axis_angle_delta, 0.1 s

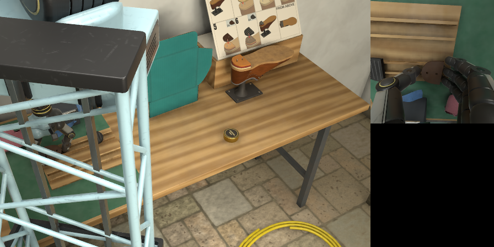R 397 301 33, 1 -1 -100, -62 79 -1, 55, tips 0 -40 176, 30 38 178, 0 38 178, -30 37 178. Base. Camera -554 -277 1095, 74 10 -67, 16 -99 2

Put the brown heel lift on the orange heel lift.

position: 0.0 0.0 0.0; gripper: 4.6; thumb: 0.0 0.5 0.0; index: 0.0 -0.4 0.0; middle: 0.0 -0.4 0.0; ring: 0.0 -0.4 0.0
base: 0.0 0.0 0.0
